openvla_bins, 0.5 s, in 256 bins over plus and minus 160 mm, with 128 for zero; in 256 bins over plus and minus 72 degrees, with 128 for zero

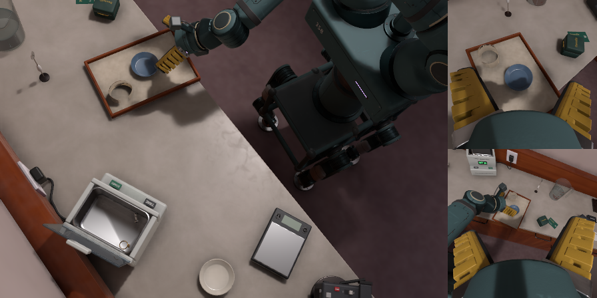R 25 -522 944, -67 67 33, -74 -63 -23, 87. L -154 -256 1163, -86 8 50, 10 -94 33, 87. Camera 1170, 11 -31 -94

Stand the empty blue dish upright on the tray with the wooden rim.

done
